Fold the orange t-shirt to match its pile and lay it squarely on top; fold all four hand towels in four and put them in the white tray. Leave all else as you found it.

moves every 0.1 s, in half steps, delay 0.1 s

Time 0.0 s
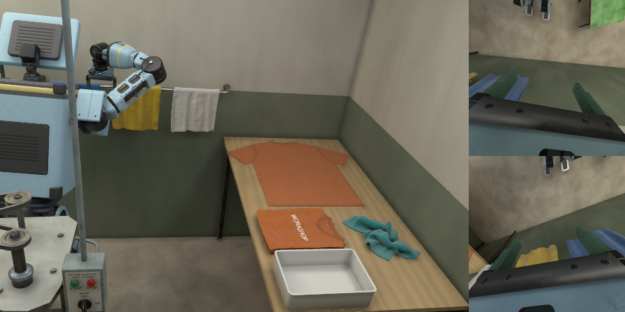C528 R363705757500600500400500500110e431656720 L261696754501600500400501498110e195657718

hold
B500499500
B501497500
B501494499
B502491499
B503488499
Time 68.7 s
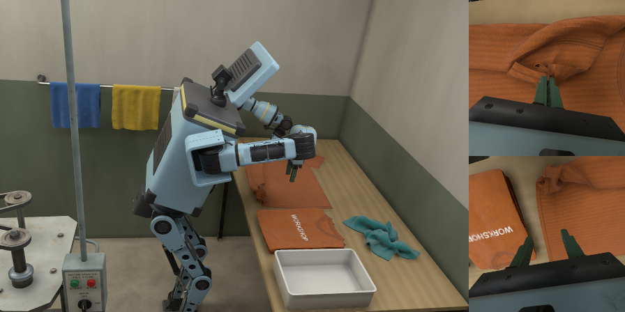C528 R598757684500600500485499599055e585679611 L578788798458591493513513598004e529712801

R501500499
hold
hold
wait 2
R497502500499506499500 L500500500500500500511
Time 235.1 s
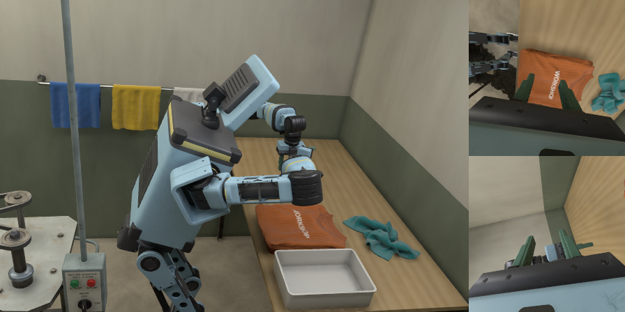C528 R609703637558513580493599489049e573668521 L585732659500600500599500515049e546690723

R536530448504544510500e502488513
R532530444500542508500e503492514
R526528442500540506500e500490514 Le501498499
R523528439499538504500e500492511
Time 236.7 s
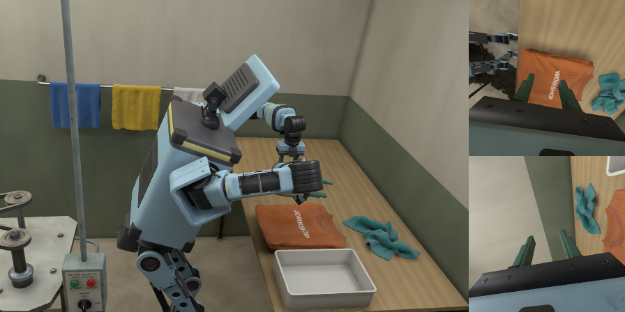C528 R618716599597517515483599497049e573663528 L585732659500600500599500515049e546690723

hold
hold
L503500497500500494500
L507498496501500490500
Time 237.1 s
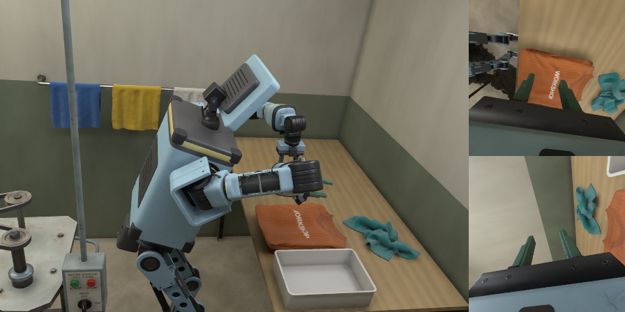C528 R618716599597517515483599497049e573663528 L585732659501600500599499515049e546690723

Re501504496 L513496496503500486500
Re504516493 L515494493502500480500
L517492491502500474500
R501500499e504518490 L520492491504500473500
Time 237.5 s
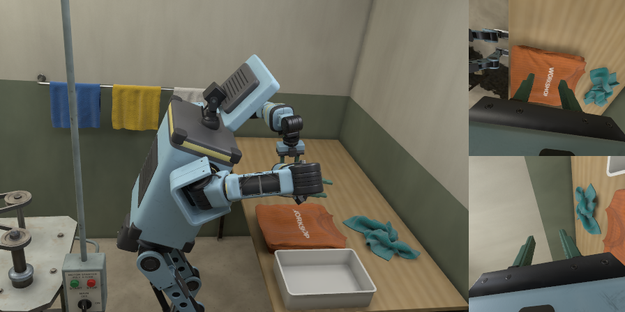C528 R618716599597517515483599497049e573665527 L588731657516599502598484515049e546689724

L521494490505500472500
L522492488505500469500
L521490490505500469500
L520490488504502470500
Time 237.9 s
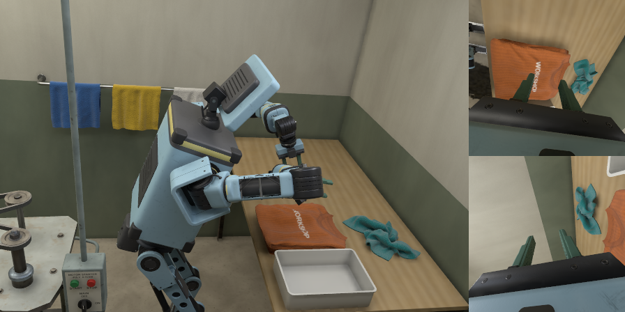C528 R618716599597517515483599497049e574667525 L593729655537593506591462514049e546688723

L520488488504502470500
R501500501 L521490490504500470500
L522490488504500470500
L521488487504500470500
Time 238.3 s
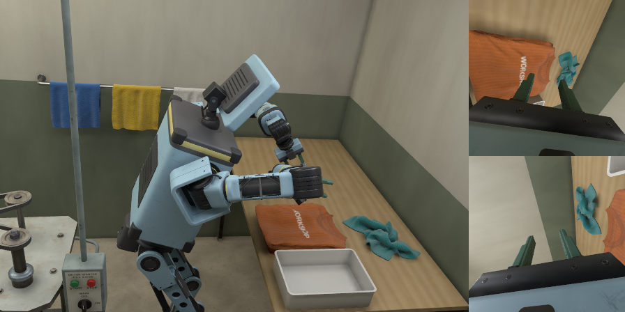C528 R619716599597517515483599497049e574667526 L598727653557582509581443513049e547688722

L520488488504500470500
L518488490505500469500e506494491
L518488490505500469500
L520486488504502470500
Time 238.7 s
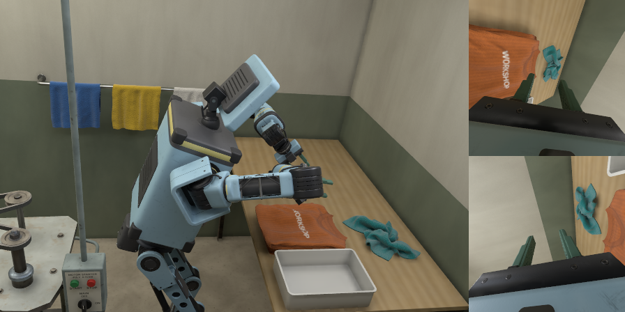C528 R618716599597517516483599497049e574667526 L602724650574566511565425510049e549687720

L520488488504500470500
L518488490504500470500
L518488490504500470500
R500500500 L518486490505500469500
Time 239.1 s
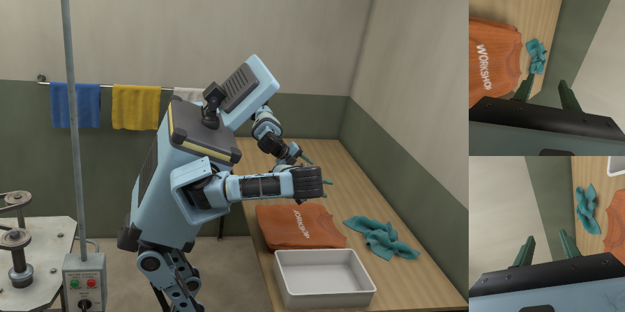C528 R619716599597517515483599497049e574667526 L606721648587548513547412508049e551689717

L517486488507500470500
L517486488505500472500e512500481
L515488490502500474500e510500484
L513490493502500477500
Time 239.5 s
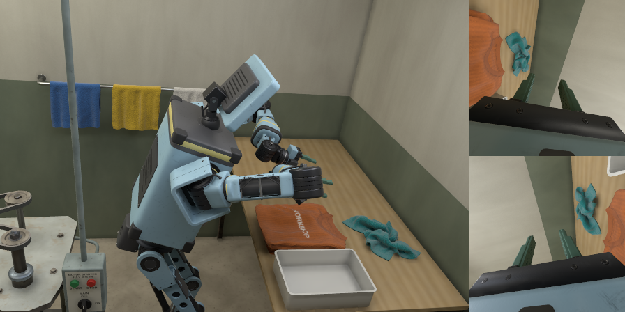C528 R619717599597517515483599497049e574667525 L610718646595528515527404504049e553689713

L508490494503500483500
L506496494503500489500
L504496496501500493500
hold
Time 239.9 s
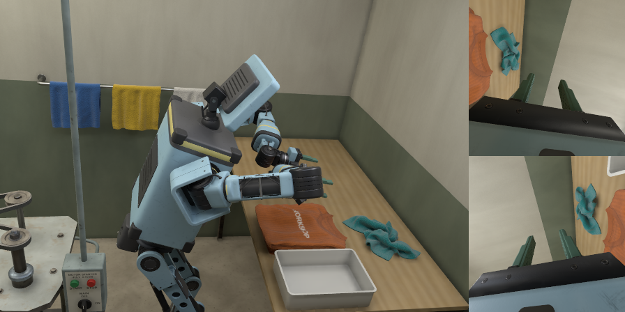C528 R619716599597517515483599497049e574667526 L611717645597518515518402503049e554690711

hold
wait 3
L500502503
hold
L501500501
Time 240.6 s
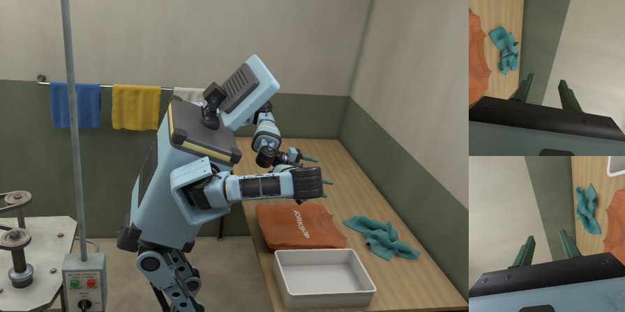C528 R619716599597517516483599497049e574667526 L611717645597518515518402503049e554690711

hold
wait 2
B501501503
B503502509
B505503517
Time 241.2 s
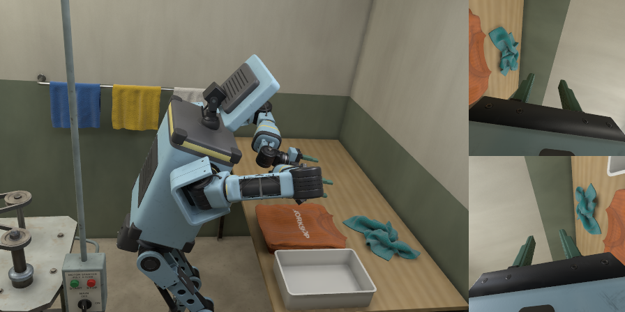C528 R619716600597517516483599497049e575667527 L611716646597518516518402503049e553690713

L501502501 B507504524
B509505530
B511506536
B513507542
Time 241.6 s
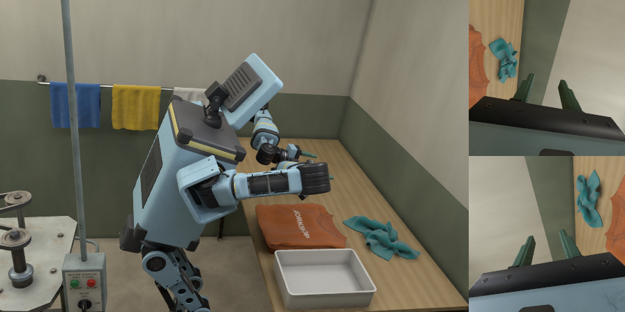C528 R622716614596517524483599496049e585667538 L611717658596518523517402504049e547690721

B515509548
B517510554
B518511560
B519512564
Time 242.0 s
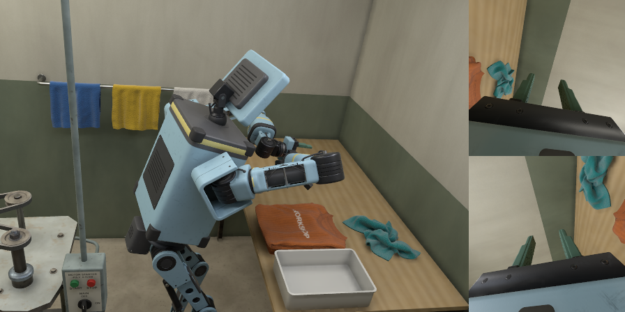C528 R626716640591517538484599493049e601667562 L608717683591518537517402507049e535690736

B520513568
B521513572
B523514576
B524515578
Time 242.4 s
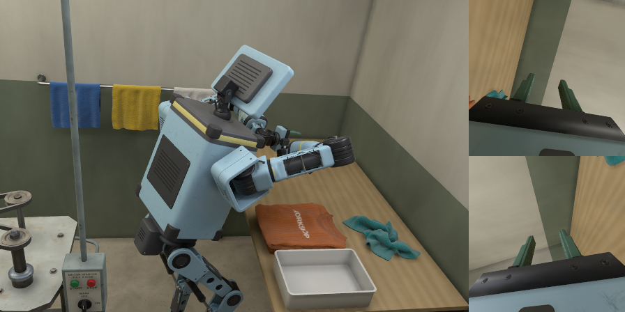C528 R624716678581517556486599490049e617667597 L597717716581518556515402510049e514690753

B524515581
B524516583
B525516584
B525516584
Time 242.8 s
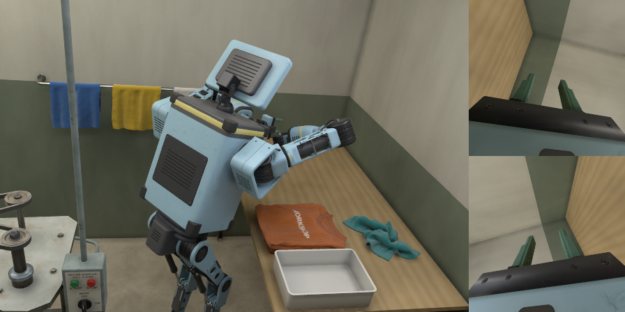C528 R611716720565517574489599487049e624667640 L577717750565518574512402514049e486690766

B525516585
B525516585
B525516584
B524516582
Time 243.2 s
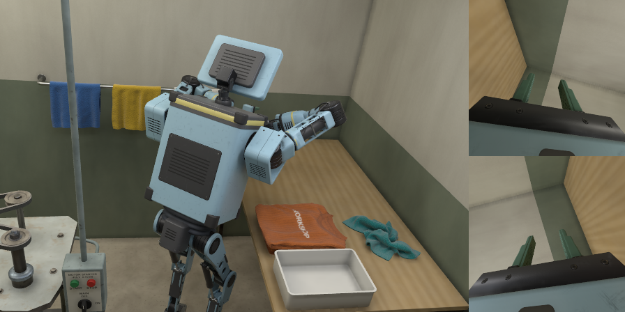C528 R588716759544517588492599485049e621667685 L547717780544518588508402516049e456690772

B524515580
B523514577
B522514574
B521513570
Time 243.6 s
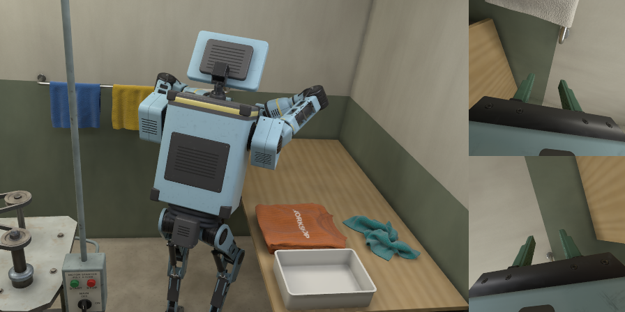C528 R558716789522517596496599483049e608667724 L513717800522518596504402518049e427690770

B520512567
B519512562
B517511557
B515509552
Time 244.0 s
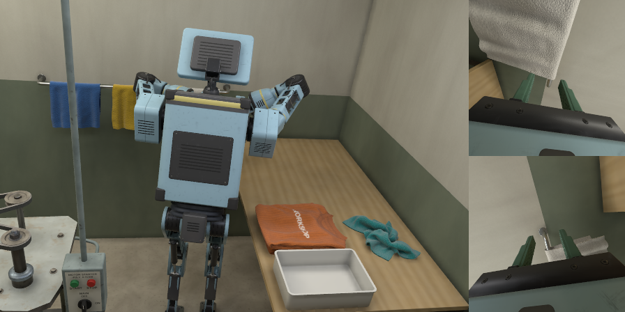C528 R529716808503517598500599483049e591667753 L482717809503518598500402518049e404690764

B514508546
B512507540
B510506534
B509505527
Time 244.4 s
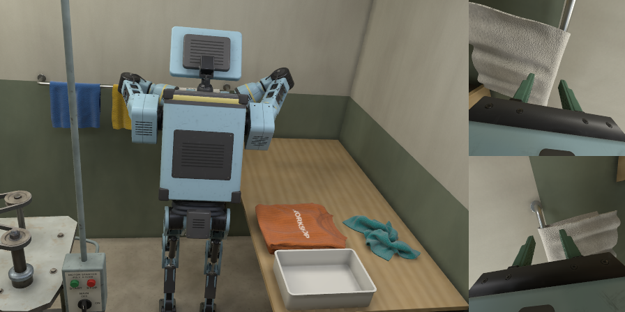C528 R507716817489517598502599483049e577667770 L461717813490518598498402518049e390690757

B507504521
B504502514
B502501507
hold
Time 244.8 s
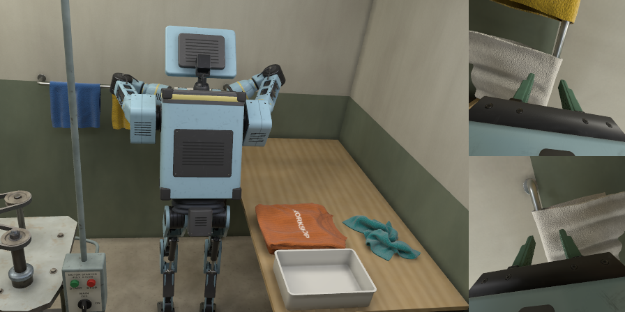C528 R497716821484517597503599483049e571667776 L451717813484518597497402518049e385690755

hold
hold
hold
R500500500503500500500 L500500500503500500500
R501502501504500501500 L501502501504500501500
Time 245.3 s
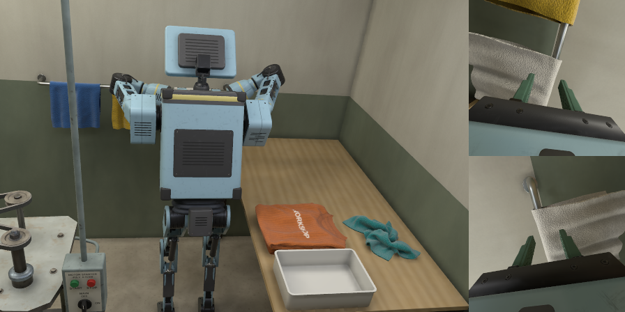C528 R497716820484517597503599483049e571667776 L451717813484518597497402517049e386690755

R503504503504500501500 L503502503506500500500
R504502504507502501500 L504502504507502501500
R503502506510502501500 L504502507509502503500
R500502508511500503500 L502502510511500503500
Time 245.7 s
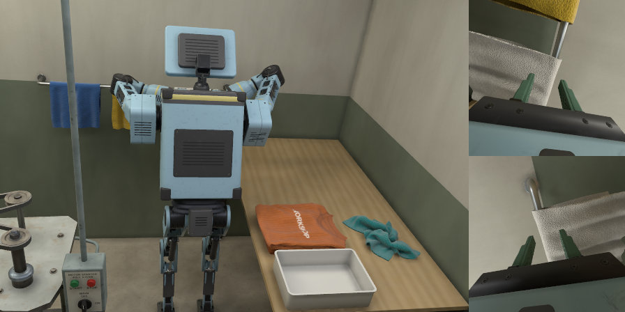C528 R498717821484512598502599488049e570669777 L452717814485513598498401513049e387692756

R500502511511500503500 L502502513513500501500
R502502513511502503497e500522508 L503502514510502501497
R500500514511502503500e500528508 L502500516510502501500
R499500516510500501500e507528507 L500498517511500503500
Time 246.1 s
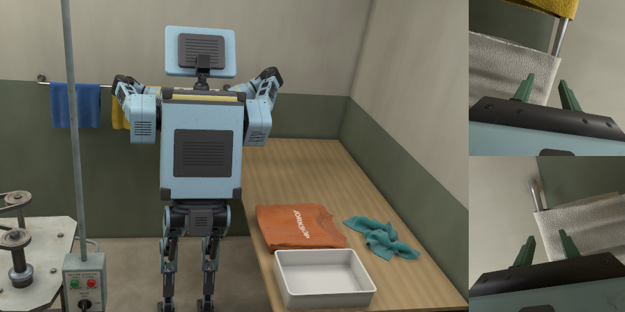C528 R498717823485504599500600497046e570674779 L452717816485505599499400505046e388693756

R499500516510500501500e503524506 L499500518511500503500
R499498518511502503500e504526507 L499498518513502501500
R496494521511500503500e503526506 L496496521511502500500
R495500526510500501500e506524506 L495500526508500500500
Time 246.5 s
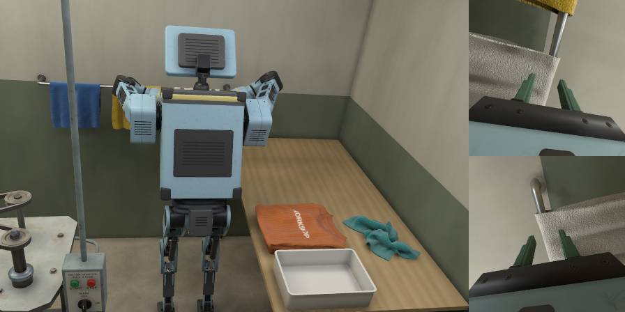C528 R498717827486495599499600504046e570679780 L452717820486495599501400495046e388695757

R496496527510500501500e503520503 L495496528509500503500
R496496527507500501500e503520503 L496496527507500501500
R496500521504500501500e503520503 L498502523506500500500
R496500516504500501500e503520503 L499500518504500501500
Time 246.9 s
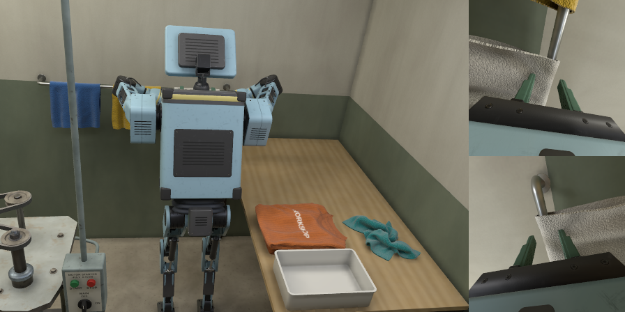C528 R497717833486490598499599510046e571684781 L451717826485490598501401490046e389695757

R499494510
hold
hold
hold
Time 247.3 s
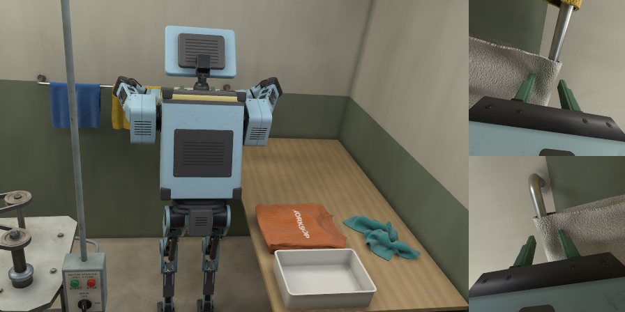C528 R497716835486488598498599512046e571685781 L451716828486488598502401488046e390695757

hold
hold
hold
hold
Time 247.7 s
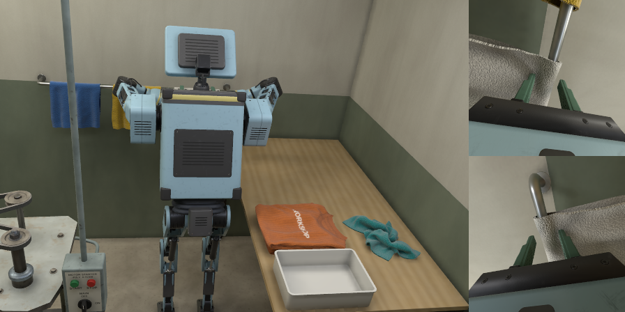C528 R497716835486488598498599512046e571685781 L451716828486488598502401488046e390695757

hold
hold
hold
hold
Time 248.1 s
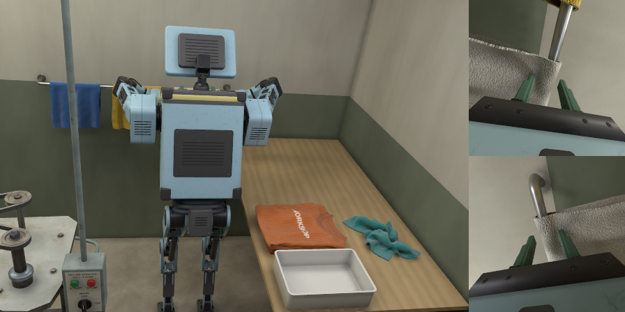C528 R497716835486488598498599512046e571685781 L451716828486488598502401488046e390695757

hold
hold
hold
R500500500500500500497 L500500500500500500497
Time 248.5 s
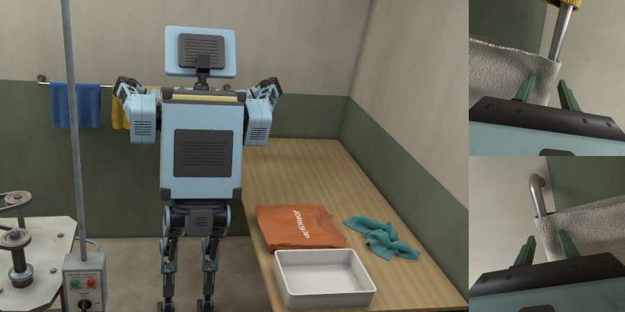C528 R497716835486488598498599512046e571685781 L451716828486488598502401488046e390695757

hold
R500500500500500500497 L500500500500500500497
L500500500500500500497
R500500500500500500497
